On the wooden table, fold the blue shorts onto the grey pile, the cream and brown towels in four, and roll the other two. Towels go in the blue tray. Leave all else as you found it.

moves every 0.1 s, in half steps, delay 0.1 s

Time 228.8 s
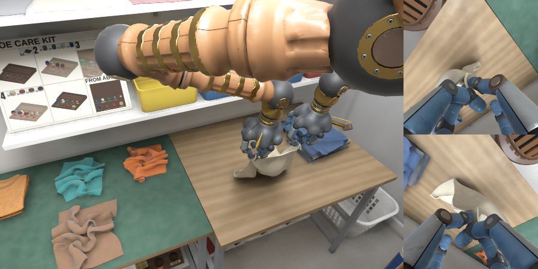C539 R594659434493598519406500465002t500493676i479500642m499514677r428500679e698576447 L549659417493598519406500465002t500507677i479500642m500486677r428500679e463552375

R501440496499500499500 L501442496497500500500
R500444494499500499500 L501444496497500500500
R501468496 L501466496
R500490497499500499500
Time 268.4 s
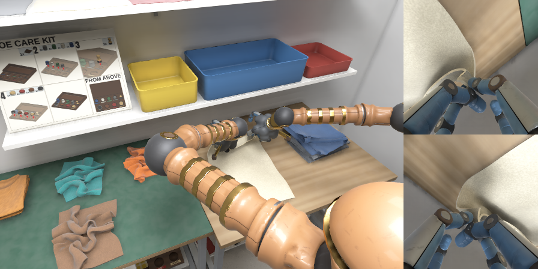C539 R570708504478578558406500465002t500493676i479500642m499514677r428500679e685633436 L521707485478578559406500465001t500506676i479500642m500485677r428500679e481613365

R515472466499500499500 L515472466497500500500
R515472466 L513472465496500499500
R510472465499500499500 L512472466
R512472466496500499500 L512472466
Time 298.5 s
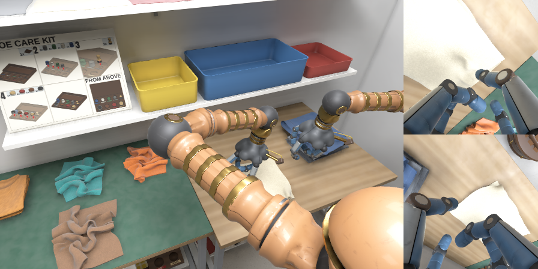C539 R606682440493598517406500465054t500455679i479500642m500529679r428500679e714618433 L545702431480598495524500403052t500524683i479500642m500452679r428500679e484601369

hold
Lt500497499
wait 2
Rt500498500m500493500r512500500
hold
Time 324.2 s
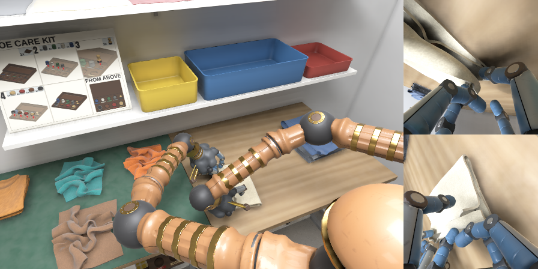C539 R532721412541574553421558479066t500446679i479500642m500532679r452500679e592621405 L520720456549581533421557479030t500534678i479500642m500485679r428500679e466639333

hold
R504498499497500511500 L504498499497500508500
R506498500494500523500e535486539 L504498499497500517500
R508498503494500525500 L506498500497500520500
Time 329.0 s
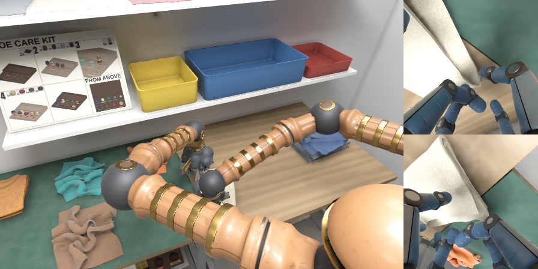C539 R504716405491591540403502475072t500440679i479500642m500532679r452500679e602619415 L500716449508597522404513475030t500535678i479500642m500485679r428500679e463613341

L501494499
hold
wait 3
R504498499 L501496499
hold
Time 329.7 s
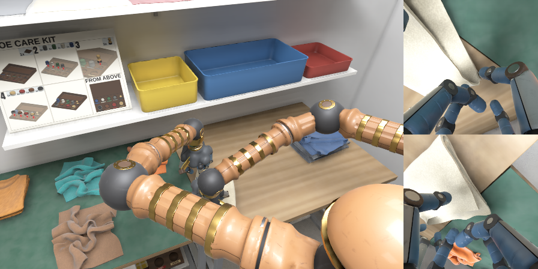C539 R504715404491591540403502475072t500440679i479500642m500532679r452500679e601618414 L500715449508597522404513475030t500535678i479500642m500485679r428500679e462612340

L501498499
L501498499
hold
Lt500491502m500493501r513500500
Lr512500500
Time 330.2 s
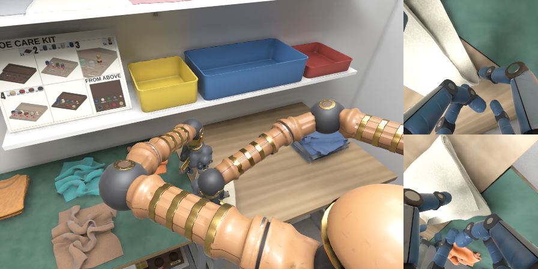C539 R504715404491591540403502475072t500440679i479500642m500532679r452500679e601618415 L499715449508597522404513475030t500535679i479500642m500485679r428500679e462612340

Lt500491502m500493500r512500500
Lt500490501m500493500r511500500
Lt500489499m500493500r510500500
Lt500488498m500493500r510500500
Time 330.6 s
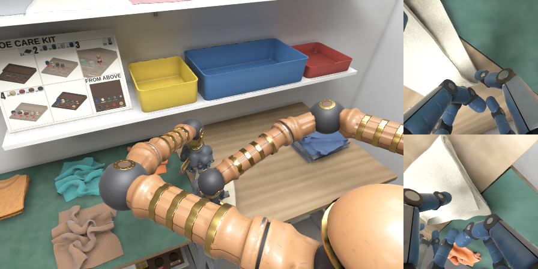C539 R504715404491591540403502475072t500440679i479500642m500532679r452500679e601618415 L499715449508597522404513475026t500522681i479500642m500477679r444500679e462612340

Lm500493500r507500500
Lm500493499
Lm500493499
Lm500493499r501500500
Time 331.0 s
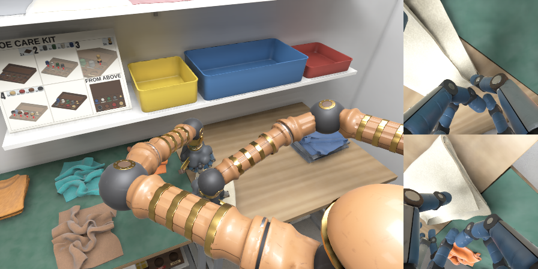C539 R504715404491591540403502475072t500440679i479500642m500532679r452500679e601618415 L499715449508597522404513475024t500512679i479500642m500469679r452500679e462612340

Lm500492499
Lm500491500
Lm500490501
Rt500513500m500493501 Lm500492501
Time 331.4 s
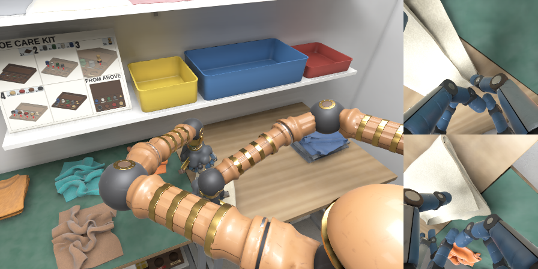C539 R504715404491591540403502475072t500440679i479500642m500532679r452500679e601618415 L499715449508597522404513475033t500512679i479500642m500459678r452500679e462612340

hold
Rm500493501
Rm500493500
Rm500493500
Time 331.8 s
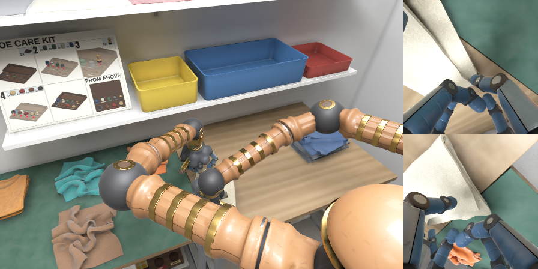C539 R504715404491591540403502475053t500453679i479500642m500526680r452500679e601618415 L499715449508597522404513475040t500512679i479500642m500453679r452500679e462612340

Rm500493500
Rm500493500
Rm500493499
Rm500494499
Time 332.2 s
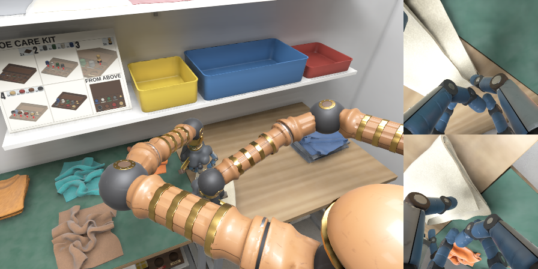C539 R504715404491591540403502475045t500453679i479500642m500518680r452500679e601618415 L499715449508597522404513475040t500512679i479500642m500453679r452500679e462612340

hold
hold
R530498505500504503500 L531498500498504507500
R558498511498510507500e545500534 L561498499497506511500e525484546
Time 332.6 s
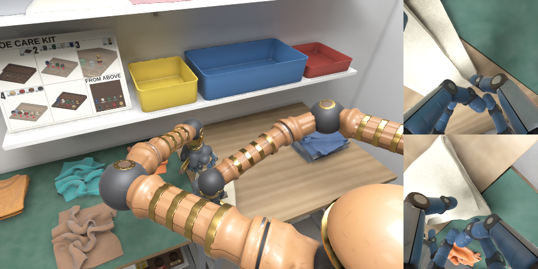C539 R505715404491591540403502475040t500453679i479500642m500513679r452500679e601618415 L500715449507597522404513475040t500512679i479500642m500453679r452500679e462612340

R570498518498512507500e556498540 L574496501496506516500
R569496516498512507500e550500535 L572494502496506516500
R563498514498512507500 L571496501496504513500
R562500512500510506500 L566498499496504513500
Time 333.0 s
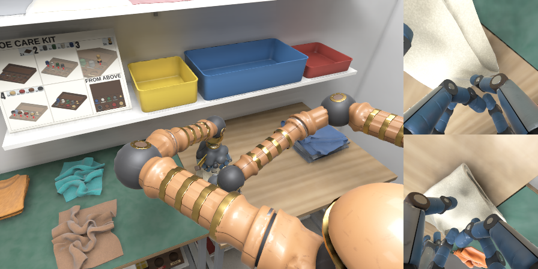C539 R519715408489591540401496484040t500453679i479500642m500513679r452500679e613617423 L515715450498598518402502479040t500512679i479500642m500453679r452500679e468607350

R565500512499510504500 L566498499496506516500
R561498513499510504500e553502526 L565498501497506514500
R538498508500508503500e527498513 L542498501497504508500
R513498502
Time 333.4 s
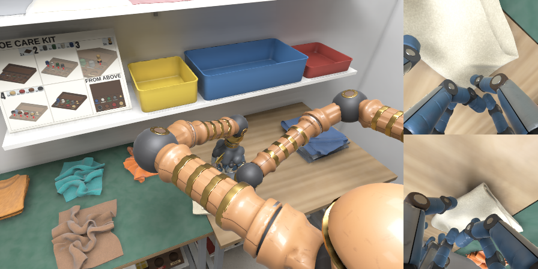C539 R532715411488591540401491491040t500453679i479500642m500513679r452500679e626618430 L529715450489598516402491483040t500512679i479500642m500453679r452500679e477606361

hold
hold
hold
hold
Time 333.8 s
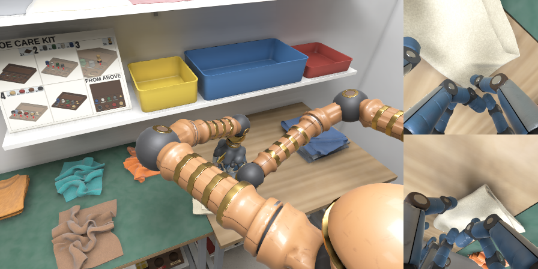C539 R532715411489591541401492492040t500453679i479500642m500513679r452500679e626618430 L528715450488598515402491483040t500512679i479500642m500453679r452500679e478605363

L506498500
R504498501 L506498500
hold
hold
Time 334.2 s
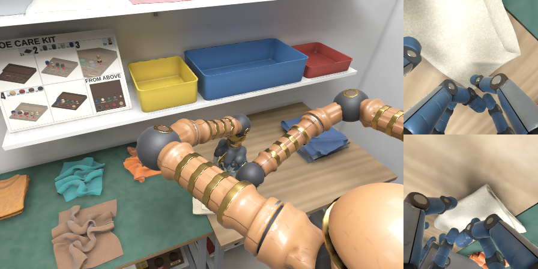C539 R533715412489591541401492492040t500453679i479500642m500513679r452500679e627618430 L529715450488598515402491484040t500512679i479500642m500453679r452500679e478606363

hold
R501516499 L504514499
R499532499500504500500 L506530500e510520507
R499538499 L506536500e511526509
R500532500500504500500 L504534499e510526507
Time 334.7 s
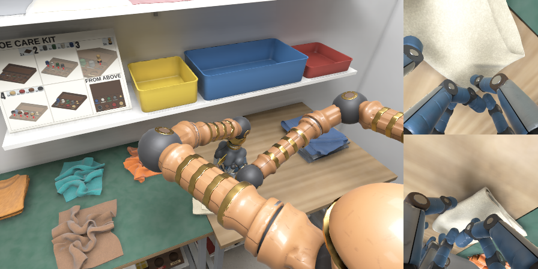C539 R532719411490591541401492493040t500453679i479500642m500513679r452500679e626620430 L529718450488598515402491484040t500512679i479500642m500453679r452500679e479608364

R501520499 L503522497e508516509
L503502500e506504506
Le504504504
hold
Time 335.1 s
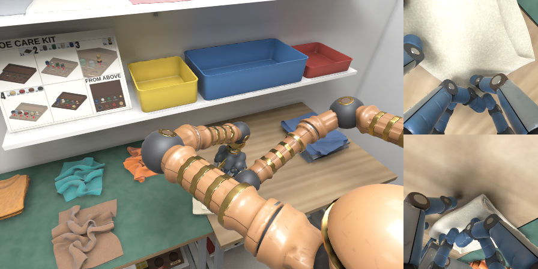C539 R532724412491591541400492495039t500453679i479500642m500512679r452500679e625623429 L530723451488598515402491484039t500511679i479500642m500453679r452500679e480610364

hold
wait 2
L501498499
R501500499
hold
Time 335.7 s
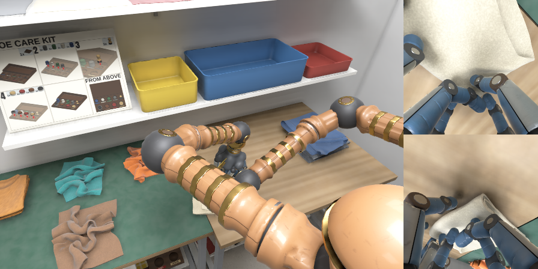C539 R532723412491591541400492495039t500453679i479500642m500512679r452500679e625623429 L530723451488598515402491483039t500512679i479500642m500453679r452500679e480610364

L501500499
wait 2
R501502499 L501500499
L501502499
hold
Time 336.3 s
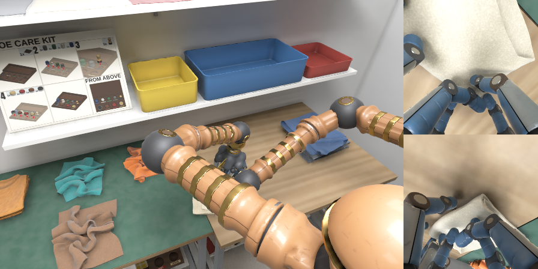C539 R532724412491591541400492495039t500453679i479500642m500512679r452500679e625624429 L530723450488598515402491484039t500511679i479500642m500453679r452500679e480610364

hold
hold
R503502500 L501500499
R503504500 L501502499
hold
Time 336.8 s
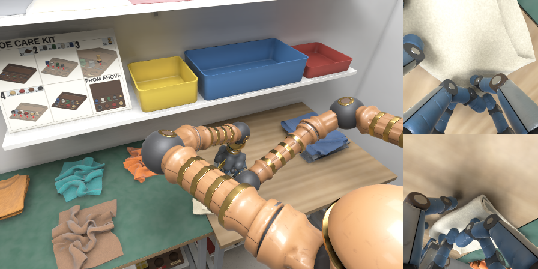C539 R532724412491591541400492495039t500453679i479500642m499511679r452500679e625624429 L529724450488598515402491484039t500511679i479500642m500453679r452500679e480610364

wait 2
R501504499 L503502500
L503504500
R504504499
hold
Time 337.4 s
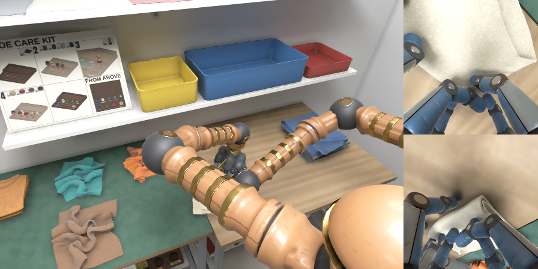C539 R532725411490591541400492495038t500453679i479500642m499511678r452500679e625624428 L529724451488598515402491483039t500511679i479500642m500453679r452500679e480611365

R503502500
hold
L501502499
hold
L503504497
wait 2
L503506500
hold
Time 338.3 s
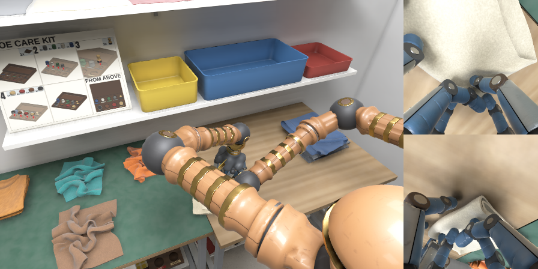C539 R532725411490591541400492495038t500453679i479500642m499511678r452500679e625625428 L529725450488598516402491484038t500511678i479500642m500453679r452500679e480611364

L503506497
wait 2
Lm500507501
hold
Lm500508501
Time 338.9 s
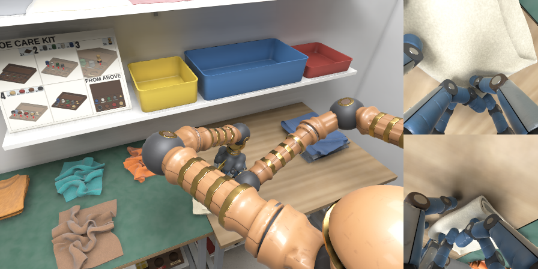C539 R532725411490591541400492495038t500453679i479500642m499511678r452500679e625625428 L529725450488598516402490483037t500510678i479500642m500454679r452500679e480611365

Lm500510499
Lm500509499
hold
hold
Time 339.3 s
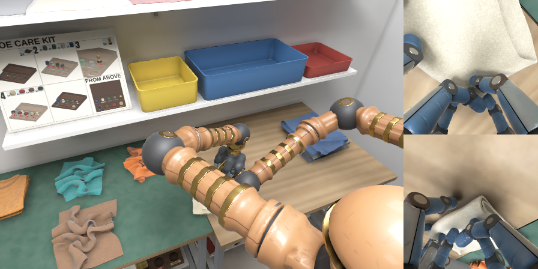C539 R532725411490591541400492495038t500453679i479500642m499511678r452500679e625625428 L529725450488598516402490483026t500510678i479500642m500465679r452500679e480611365

hold
hold
Rt500514500
hold
Rt500512500
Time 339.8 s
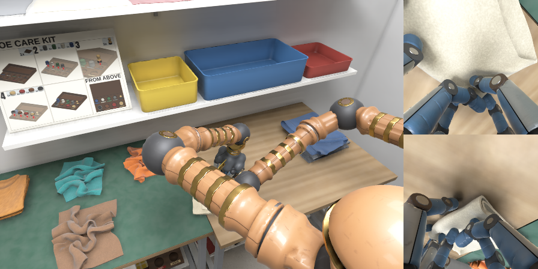C539 R532725411490591541400492495031t500460679i479500642m499511678r452500679e625625428 L529725450488598516402490483024t500510678i479500642m500467679r452500679e480611365

hold
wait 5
Lm500507500
hold
Lm500507500
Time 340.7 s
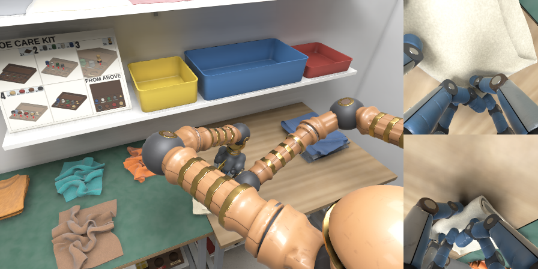C539 R532725411490591541400492495024t500467679i479500642m499511678r452500679e625625428 L529725450488598516402490483023t500510678i479500642m500468680r452500679e480611365

Lm500508500
Lm500509499
Lm500509498
L501506499
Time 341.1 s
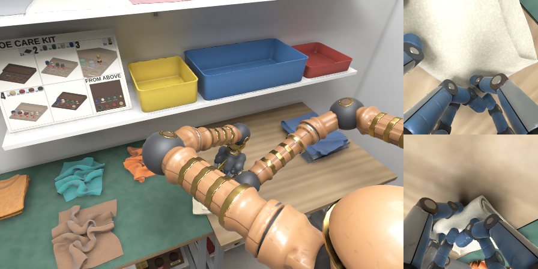C539 R532725411490591541400492495024t500467679i479500642m499511678r452500679e625625428 L530725450488598516402491484020t500511679i479500642m500472682r452500679e480611365

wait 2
Rt500511500
hold
Rt500511500
hold
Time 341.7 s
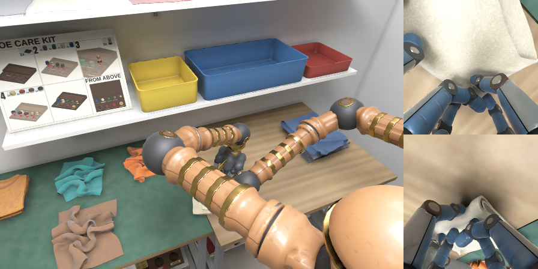C539 R532725411490591541400492495017t500475680i479500642m499511678r452500679e625625428 L530725450488598516402491484019t500512679i479500642m500474681r452500679e480611365

Rt500504499
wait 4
L501504499
L501502499
hold
hold
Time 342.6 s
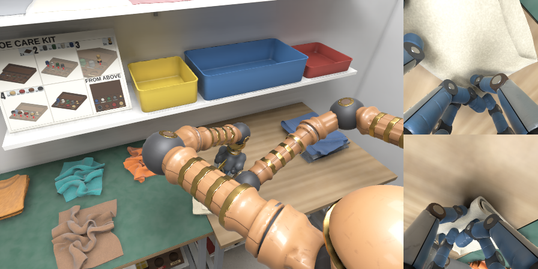C539 R532725411490591541400492495015t500477681i479500642m499512679r452500679e625625428 L530725450488598516402491484018t500512679i479500642m500475681r452500679e480611365

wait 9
Lt500485491m500511496
Lm500515492
Lm500515492
Lm501515492
hold
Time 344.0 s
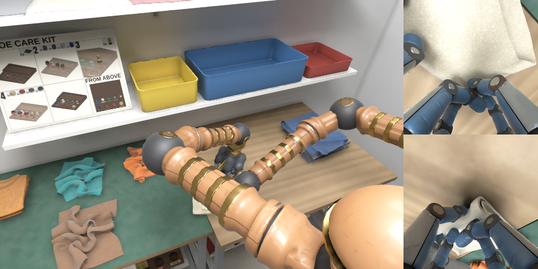C539 R532725411490591541400492495015t500477681i479500642m499512679r452500679e625624428 L530725450488598516402491484008t500504675i479500642m499477680r452500679e480611365

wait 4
Rt500516495m501487492
Rt500519492
Rt500520491
Rt500521489m502489493
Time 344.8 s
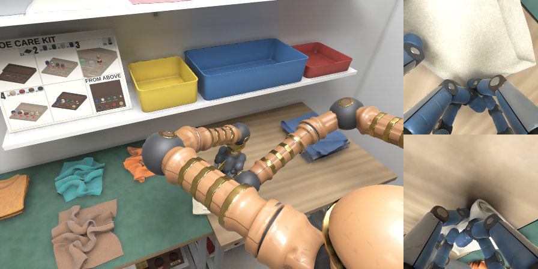C539 R532725412491591541400492495003t500485679i479500642m498508676r452500679e625624428 L530725450488598516402491484008t500504675i479500642m500477680r452500679e480611364

Rt500521489 L500500500
Rt500520488m502488492
Rt500519488
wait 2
R499490499 L497488497
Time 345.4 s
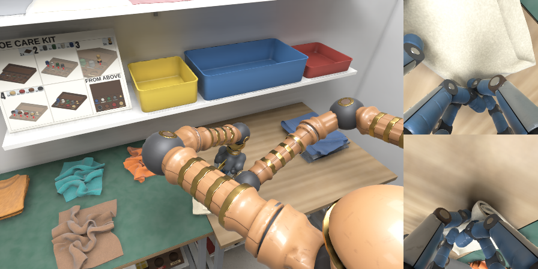C539 R532725412491591541400492495002t500488679i479500642m498510676r453500679e625624428 L530725450488598516402491484008t500504675i479500642m500477680r452500679e480611364

R496476499e499486501 L494474497
R494470497e496480501 L493470498
R494468497 L494468500m500514493
R494470497 L496468499
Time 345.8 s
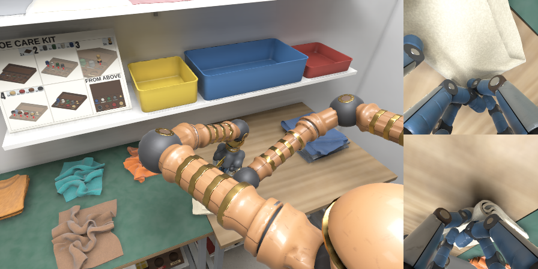C539 R530720411490591541400492495002t500489679i479500642m499510677r453500679e624622429 L528720450488598516402491483007t500504675i479500642m500478679r453500679e479608363

R496470499 L496470499
R499480499 L499482499
hold
hold
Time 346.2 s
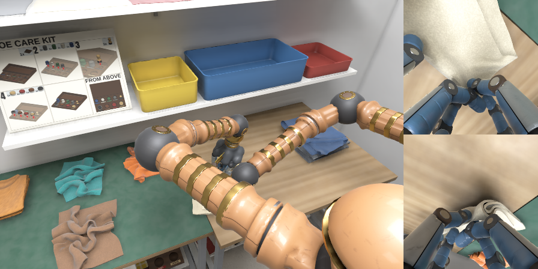C539 R529715411491591541400492495002t500489679i479500642m499510677r453500679e624619429 L527715450488598516402491484007t500504675i479500642m500478679r453500679e478605362

R493486498 L493484498
R483470497500500497500 L484468498500500497500
R482464496e479478493 L480464497
R482464496500500497500 L480466494500500497500
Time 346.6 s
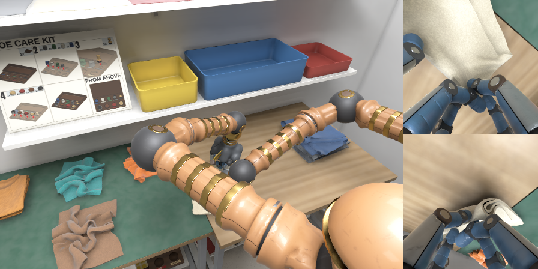C539 R527711411492591541400493495002t500489679i479500642m499510677r453500679e622617428 L524711450490598515402492483007t500504675i479500642m500478679r453500679e476604360

R482464498500500497500 L483464497500500497500e487484487
R482466498500500497500e489494494 L482466498500500497500e490484487
R483466497500500497500e479484490 L483466500500500497500e492486489
R483466497501500496500 L483464497499500496500e490488487
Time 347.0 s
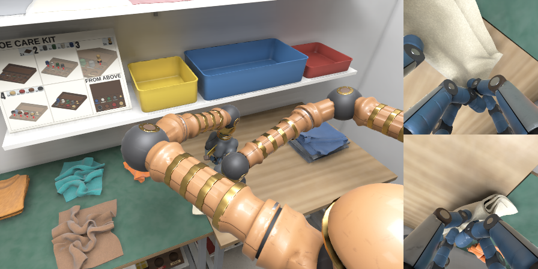C539 R522704411494591540400495495002t500489679i479500642m499510677r453500679e618613427 L520704450492598516402494484007t500504675i479500642m500478680r453500679e473599356

R484462498 L484462498500500497500e492488489
R489462497500500497500 L489464497500500497500e493490490
R490460498500500497500 L490462498500500497500e494486491
R490462498500500497500 L490460498500500497500
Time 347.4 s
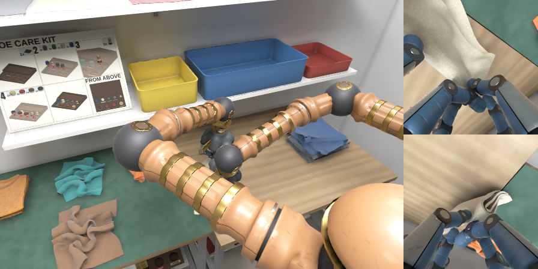C539 R519696411496591541400498495002t500489679i479500642m499510677r453500679e614608425 L516696449494599516401497484007t500504675i479500642m500478680r453500679e470595353

R490460498500502497500 L490460498500500497500
R492462497500500497500 L492466497
R496478499 L496478499500500497500
hold
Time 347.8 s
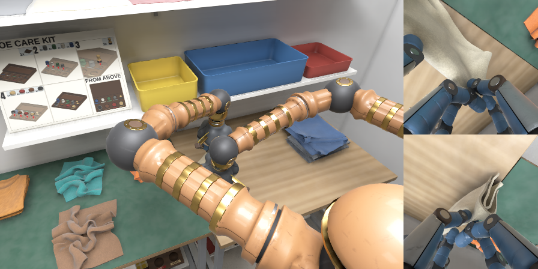C539 R516688410498591541400500495002t500489679i479500642m499510677r453500679e611604423 L514688449496599516401499484007t500504674i479500642m500478680r453500679e468592350

L503498500
hold
hold
R506494497 L503496497500498500500
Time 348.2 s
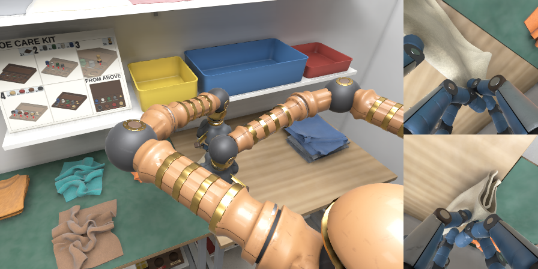C539 R516688411498591541400500495002t500489679i479500642m499510677r453500679e611604423 L514688449497599516401500484007t500504674i479500642m500477680r453500679e468592349

R518484499500490500500 L504484496500488500500
R534472503500478500500 L504472493501478501500
R541466505500474500500e551472529 L507466493500474503500e503492503
R541466505500474500500e551470526 L507466493499472501500e508480509
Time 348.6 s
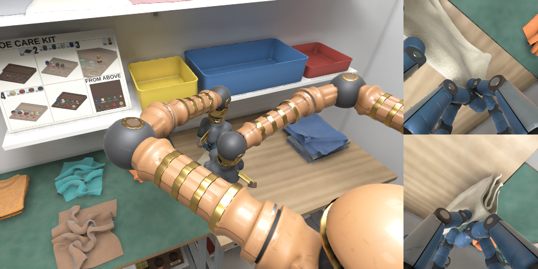C539 R520684411493591540401500484002t500489678i479500642m498511677r453500679e616602426 L514684448495599516404499472007t500504675i479500642m500478680r453500679e468590349

R540468503500474500500e552474525 L504468493499472499500e508470506
R540468503499472499500 L502468493500474500500
R538468505499472499500 L503468492500474500500
R538468505500474500500 L504466493500474500500
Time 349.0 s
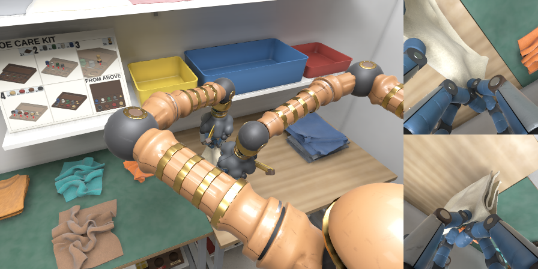C539 R529677412485591538407500463002t500489678i479500642m498511677r453500679e628595432 L514677447492599514412500453007t500504675i479500642m501478679r453500679e469584349

R540466503500474500500 L504466493499474501500
R540468503499474499500 L506468492499474501500
R541472510500474497500m503486492e559480515 L510470490500474500500
R539472515501474499500e563478514 L514472489501472499500
